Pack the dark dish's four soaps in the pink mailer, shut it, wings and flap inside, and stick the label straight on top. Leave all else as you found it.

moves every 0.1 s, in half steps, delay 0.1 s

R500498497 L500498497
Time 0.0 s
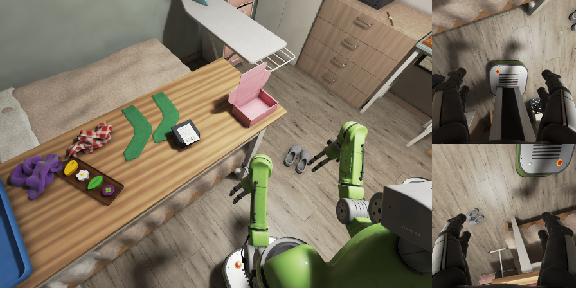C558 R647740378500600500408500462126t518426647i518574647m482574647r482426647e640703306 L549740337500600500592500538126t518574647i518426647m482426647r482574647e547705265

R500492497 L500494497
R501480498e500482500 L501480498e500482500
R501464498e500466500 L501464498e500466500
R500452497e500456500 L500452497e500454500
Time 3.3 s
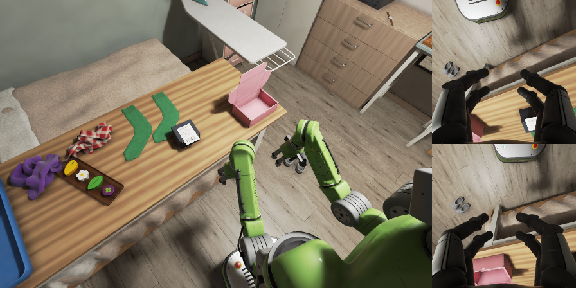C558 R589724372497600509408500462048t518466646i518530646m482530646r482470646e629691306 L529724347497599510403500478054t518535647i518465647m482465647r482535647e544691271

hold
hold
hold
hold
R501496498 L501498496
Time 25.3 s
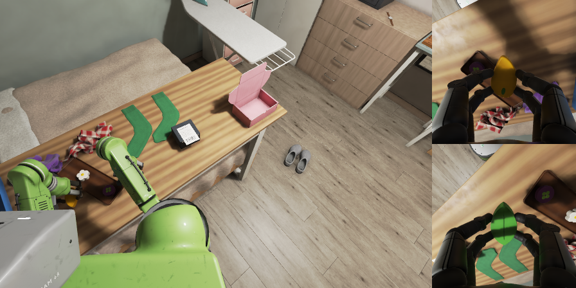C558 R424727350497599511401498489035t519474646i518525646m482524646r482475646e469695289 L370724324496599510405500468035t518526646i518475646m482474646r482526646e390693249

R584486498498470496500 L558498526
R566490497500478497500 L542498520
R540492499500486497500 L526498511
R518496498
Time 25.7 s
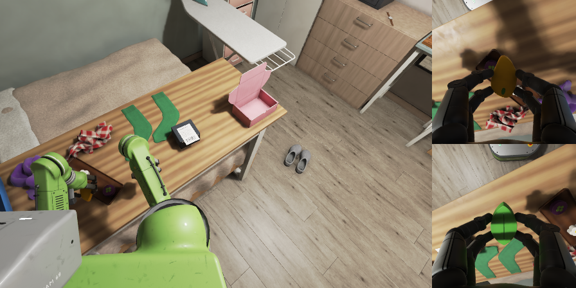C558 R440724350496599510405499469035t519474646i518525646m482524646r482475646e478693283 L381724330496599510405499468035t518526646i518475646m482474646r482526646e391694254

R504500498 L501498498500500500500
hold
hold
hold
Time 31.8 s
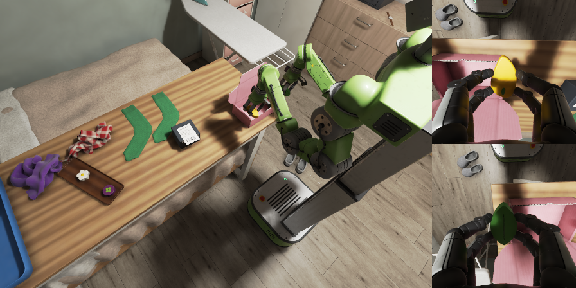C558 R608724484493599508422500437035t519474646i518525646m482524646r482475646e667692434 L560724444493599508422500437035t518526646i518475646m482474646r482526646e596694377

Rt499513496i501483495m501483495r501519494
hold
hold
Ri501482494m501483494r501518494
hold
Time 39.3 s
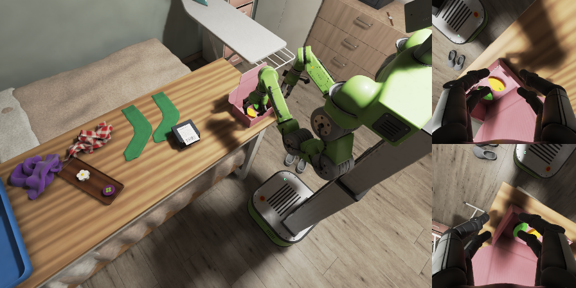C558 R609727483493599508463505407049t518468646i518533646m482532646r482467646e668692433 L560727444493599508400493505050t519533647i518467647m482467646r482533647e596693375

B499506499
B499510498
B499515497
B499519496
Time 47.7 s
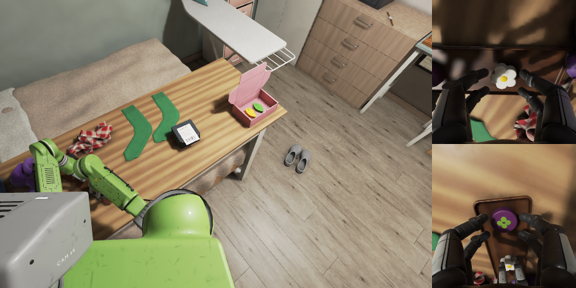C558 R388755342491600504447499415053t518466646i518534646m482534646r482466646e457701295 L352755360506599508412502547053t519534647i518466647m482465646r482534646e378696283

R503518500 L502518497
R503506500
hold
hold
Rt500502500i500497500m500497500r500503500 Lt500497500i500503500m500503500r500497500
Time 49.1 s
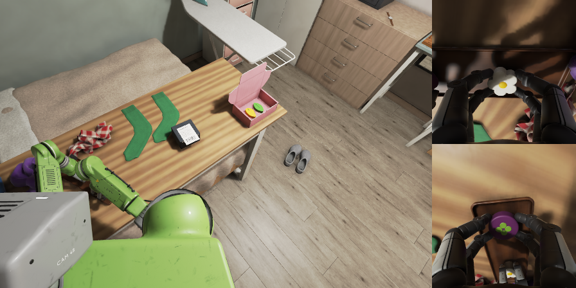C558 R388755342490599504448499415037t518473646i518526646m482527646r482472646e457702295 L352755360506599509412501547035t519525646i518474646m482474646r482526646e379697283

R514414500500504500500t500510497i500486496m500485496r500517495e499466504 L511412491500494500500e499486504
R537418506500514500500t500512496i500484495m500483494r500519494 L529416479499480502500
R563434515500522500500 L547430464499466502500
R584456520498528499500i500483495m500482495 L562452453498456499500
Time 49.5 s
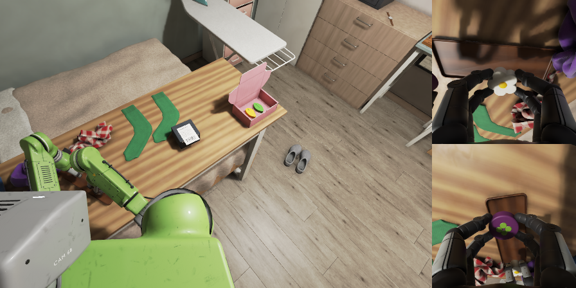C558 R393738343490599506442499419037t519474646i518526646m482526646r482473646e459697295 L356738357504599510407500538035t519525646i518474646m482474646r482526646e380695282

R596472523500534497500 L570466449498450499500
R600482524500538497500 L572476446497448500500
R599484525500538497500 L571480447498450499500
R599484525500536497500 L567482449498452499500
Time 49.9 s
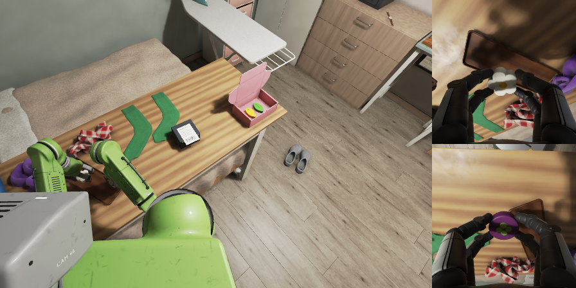C558 R414732348492599508423498436036t519474646i518526646m482527646r482473646e469697293 L370731346500599511400500502035t519525646i518474646m482474646r482526646e388697271

R598484524500536497500 L559482454498454499500
R593484524500536497500 L548486463498464499500
R587486522500532497500 L534492472498476499500
R569488516500526497500 L518496485498486499500
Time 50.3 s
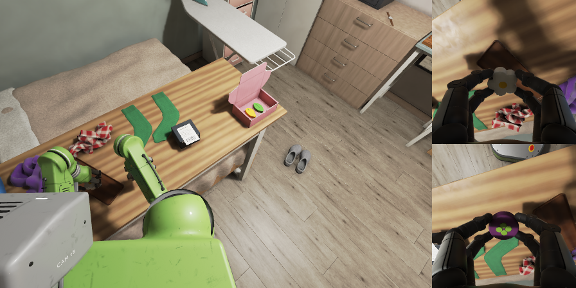C558 R434728354494599509409499458036t519474646i518526646m482527646r482473646e477697290 L382727337497599511404500472035t519525646i518474646m482474646r482526646e393698262

R546492510500518497500
R525496506501510498500
hold
hold
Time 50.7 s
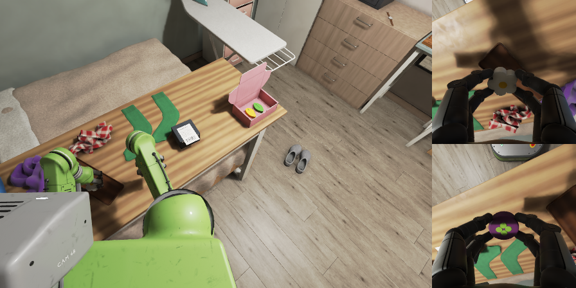C558 R443727356496599510405499469036t519474646i518526646m482527646r482473646e480696288 L383727336497599510405500469035t519525646i518474646m482474646r482526646e393698261

hold
hold
hold
L501498498
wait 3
B500498500
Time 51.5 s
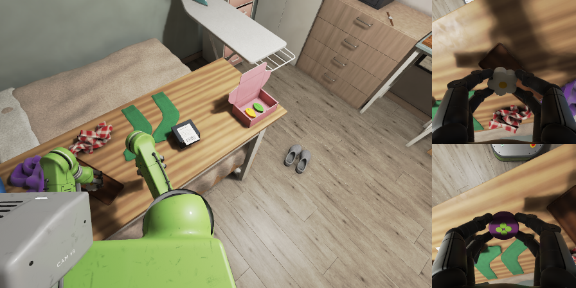C558 R443727356496599510405500469036t519474646i518526646m482527646r482473646e480696288 L383727336497599510405500469035t519525646i518474646m482474646r482526646e393698261

B500494501
R501500498 B501490502
B501486503
B501481504
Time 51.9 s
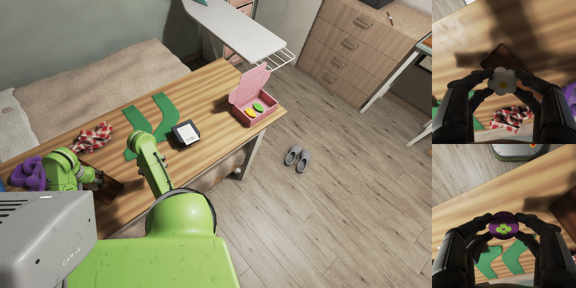C558 R444727356496599510405500468036t519474646i518526646m482527646r482473646e482696289 L384727336497599510405500468035t519525646i518474646m482474646r482526646e395698261

B502476505
B503472506
B502469507
B502466508
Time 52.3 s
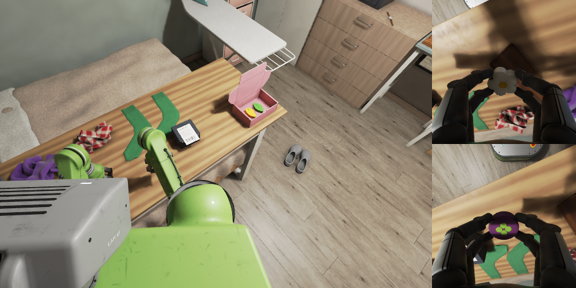C558 R453727361496599510406500467036t519474646i518526646m482527646r482473646e491696294 L394727340497599510406500467035t519525646i518474646m482474646r482526646e404698264

Ri501483495m501482494r501519494 B503462508
Ri501483495m501482494r501519494 B504458509
Ri501483495m501482495r501518495 B503454510
Ri501483495m501482495r501518495 B503451510
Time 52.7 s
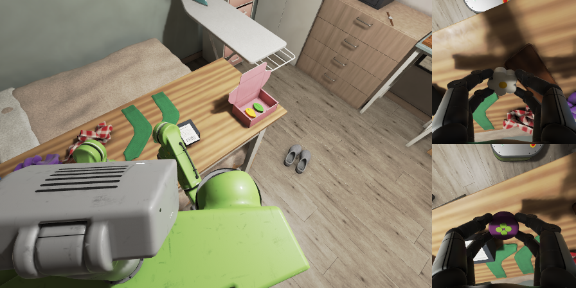C558 R465727367496599510407500464036t519474646i518526646m482526646r482473646e505696301 L407727345497599510407500464035t519525646i518474646m482474646r482526646e419698270

Rt499511497i501483495m501482495r501518495 B504448511
Ri501483495m501482495r501519495 B505446512
Ri501483495m501482495r501519495 B505443512
Ri501484495m501482494r501518494 B505441512
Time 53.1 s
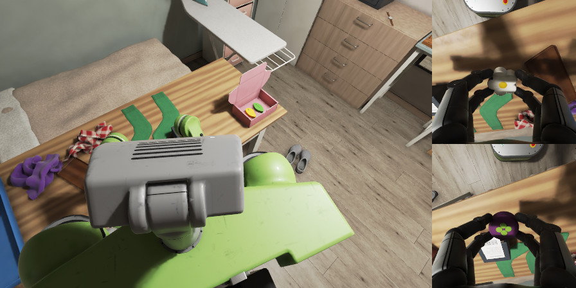C558 R482727377495599510408500461036t519474646i518526646m482527646r482473646e523696312 L425727353496599510408500461035t519525646i518474646m482474646r482526646e438698277

Ri501484495m501482494r501518494 B505438513
Ri501483495m501482494r501518494 B505437514
Ri501483495m501482495r501518495 B505435514
Ri501483495m501482495r501518495 B505433514
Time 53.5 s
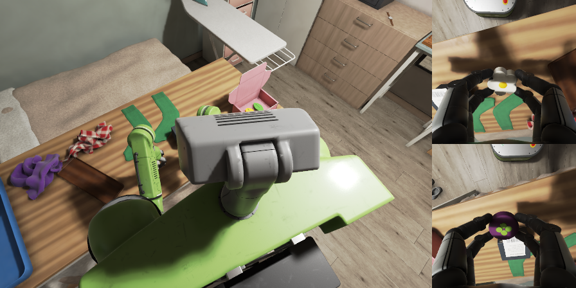C558 R502727389495599510410500457036t519474646i518526646m482527646r482473646e545696325 L445727362496599510410500457035t519525646i518474646m482474646r482526646e462698287

Ri502484495m502482495r502518495 B505432514
Ri502484495m502482494r502518494 B506431515
Ri502484495m502482494r502518494 B506432515
Ri502483495m502482494r502518494 B506431515
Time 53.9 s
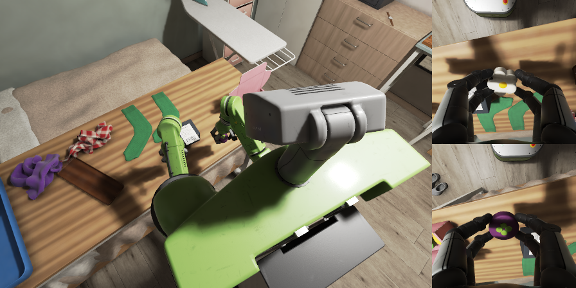C558 R523727403494599509412499453036t519474646i518526646m482527646r482473646e568696341 L467727374495599510412500453035t519525646i518474646m482474646r482526646e487698300

Ri502483495m502482495r502518495 B506431515
Ri502484495m502482495r502518495 B505431515
Ri502484495m502482495r502518495 B505432514
Ri502484495m502482494r502518494 B505432514
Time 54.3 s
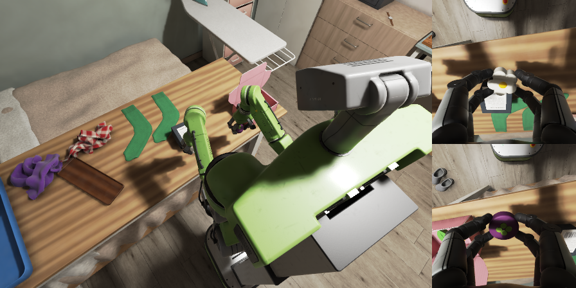C558 R543727418494599509414500449036t519474646i518526646m482527646r482473646e591696358 L489727387495599509414500449035t519525646i518474646m482474646r482526646e512698313

Ri502484495m502482494r502518494 B506433514
Ri502484495m502482494r502518494 B505434514
Ri502484495m502482495r502518495 B505435514
Ri502484495m502482495r502518495 B505438514
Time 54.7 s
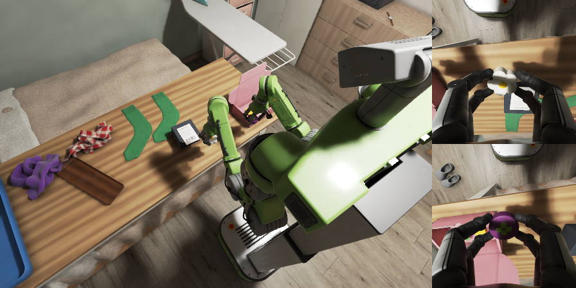C558 R562727434494599509416499446036t519474646i518526646m482527646r482473646e613696376 L510727400494599509416500446035t519525646i518474646m482474646r482526646e535698328

Ri502484495m502482494r502518494 B505441513
Ri502484495m502482494r502518494 B505442512
Ri502484495m502482494r502518494 B505444511
R500498497i502484495m502482494r502518494 B504447511
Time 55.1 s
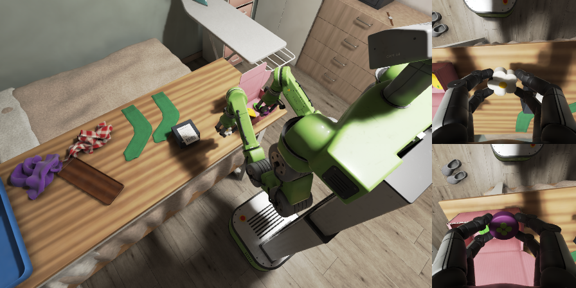C558 R578727448493599509418499443036t519474646i518526646m482527646r482473646e632696393 L527727412494599509418500443035t519525646i518474646m482474646r482526646e556698341

Ri502484496m502482495r502518495 B504451511
Ri502484496m502482495r502518495 B504454510
Ri502484495m502482495r502518495 Lt499489497i501518494m501518495r501481494 B503456509
Ri502483495m502482495r502518495 Li501518494m501518495r501481494 B502460508
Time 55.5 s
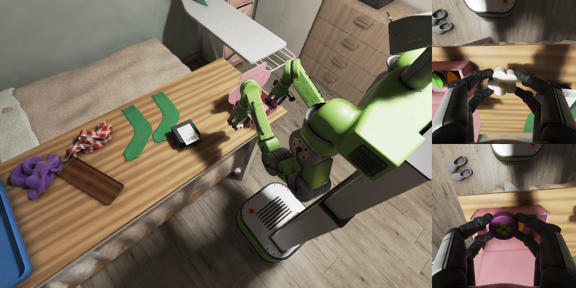C558 R591727461493599508420499440037t519474646i518526646m482527646r482473646e647696408 L541727423494599509420500440035t519525646i518474646m482474646r482526646e573698354

Ri502483495m502482495r502518495 Li501518494m501518495r501482494 B503464508
Ri502483495m502482495r502518495 Li501518494m501518494r501482494 B503468507
Ri502483495m502482495r502518495 Li501518495m501518495r501482495 B502472506
Ri502483495m502482495r502518495 Li501518495m501518495r501482495 B501476505
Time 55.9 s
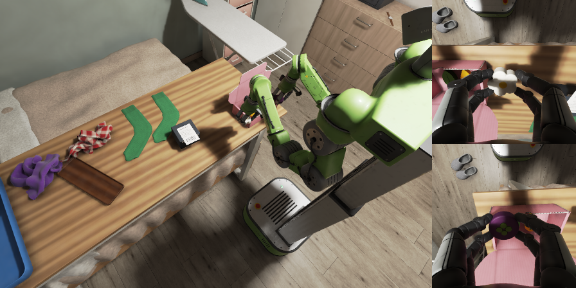C558 R601727470493599508421499438036t519474646i518526646m482527646r482473646e658696418 L551727431493599508421500438035t518526646i518474646m482474646r482526646e585698363

Ri502483495m502482495r502518495 Li501518495m501518495r501482495 B501480504
Ri502483495m502482495r502518495 Li501518494m501518494r501481494 B501484504
Ri502483495m502482495r502518495 Li501518494m501517495r501481494 B501488503
Ri502483495m502482495r502518495 Li501518494m501517495r501481494 B501492502
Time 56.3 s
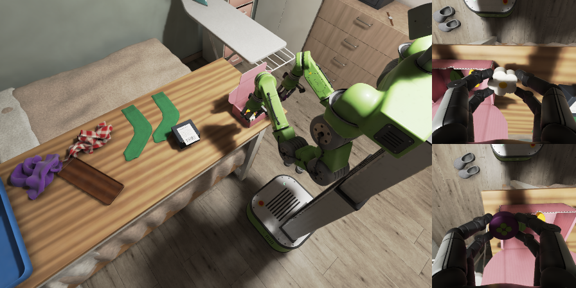C558 R605727475493599508422499437036t519474646i518526646m482527646r482473646e664696425 L556727435493599508422500437035t518526646i518475646m482474646r482526646e592698368

Ri502483495m502482495r502518495 Li501518494m501517494r501481494
Ri502483495m502482495r502518495 Li501518494m501518494r501481494
Ri502483495m502482495r502518495 Li501518494m501517494r501481494
Ri502483495m502482495r502518495 Li501517494m501517495r501481494
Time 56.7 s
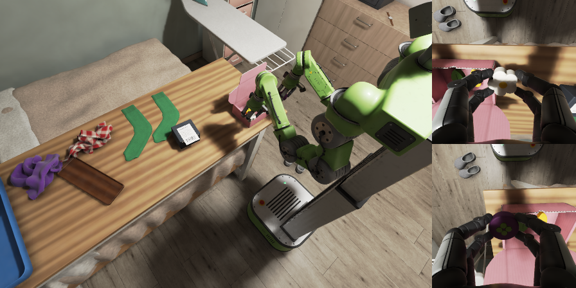C558 R606727476493599508422499437036t519474646i518526646m482527646r482473646e665696426 L557727436493599508422500437035t518526646i518475646m482474646r482526646e593698369

Ri502483495m502482495r502518495
Ri502483495m502482495r502518495
Ri502483495m502482495r502518495
Ri502483495m502482495r502518495
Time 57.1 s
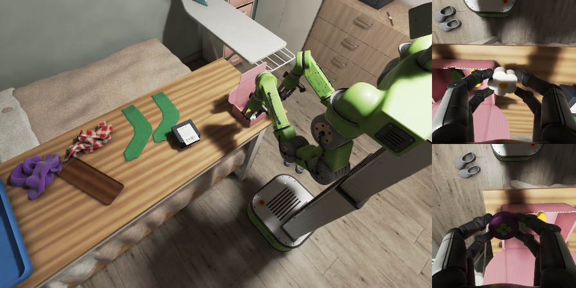C558 R606727476493599508422500437036t519474646i518526646m482527646r482473646e665696426 L557727436493599508422500437035t518526646i518475646m482474646r482526646e593698369

Ri502483495m502482495r502518495
Ri502483495m502482495r502518495
Ri502483495m502482495r502518495 L502500501
R500500503i502483495m502482495r502518495 L506504519
R499500512i502483495m502482495r502518495 L512510542e492496529
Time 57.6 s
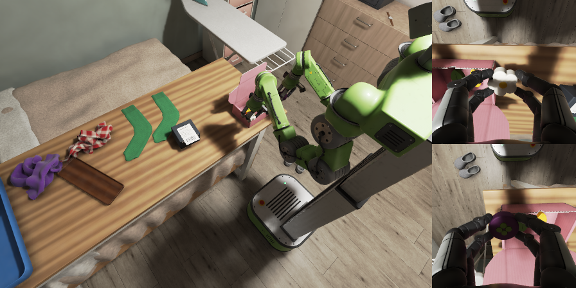C558 R606727476493599508422500437036t519474646i518526646m482527646r482473646e665696426 L557727436493599508422500437035t518526646i518475646m482474646r482526646e593698369

R499500516i502483495m502482495r502518495 L519516564e490492542
R499500519i502483495m502482495r502518495e494490508 L523522579e489498554
R498502520i502483495m502482495r502518495 L523524586503500500500e490500559
R498502520i502483495m502482495r502518495 L523522586
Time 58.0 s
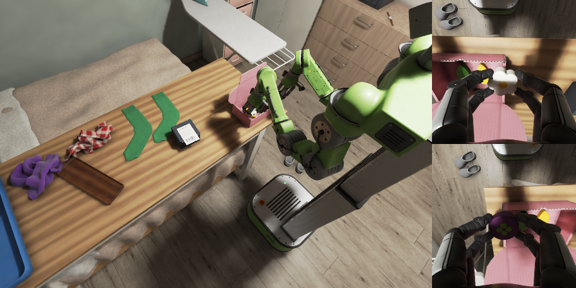C558 R605728479493599508422500437036t518474646i518526646m482527646r482473646e664695428 L560731449494600507422500437035t518526646i518475646m482474646r482526646e591697379

R499500519i502483495m502482495r502518495 L523530579503500500500
R499500519i502483495m502482495r502518495 L520538570
R499500516i502483495m502482495r502518495 L514552546
R497500515i502483495m502482495r502518495 L506562519
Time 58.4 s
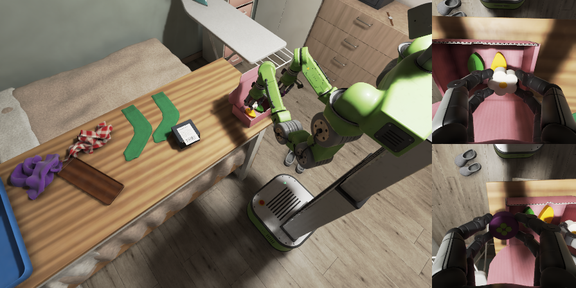C558 R605728484493599508422499437036t518474646i518526646m482527646r482473646e662695430 L565738467494600507422500437035t518526646i518475646m482474646r482526646e590697391

R496500512i502483495m502482495r502518495 L503558502
R499500509499500502500i502483495m502482495r502518495 L501544498
R500500507i502483495m502482495r502518495 L501534496503500500500
R500498507i502483495m502482495r502518495 L500528497
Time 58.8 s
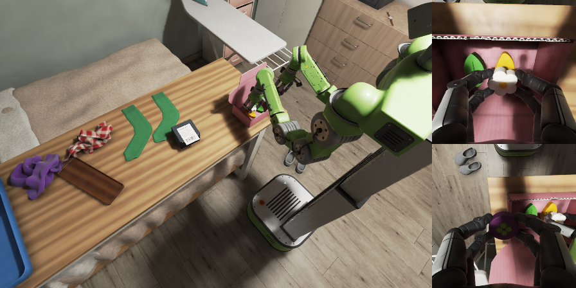C558 R604729487493599508422499437036t518474646i518526646m482527646r482473646e661695432 L566749470494600508422500437035t518526646i518475646m482474646r482526646e591702392

Ri502483495m502482495r502518495 L501516498
Ri502483495m502482495r502518495
Ri502483495m502482495r502518495
Ri502483495m502482495r502518495
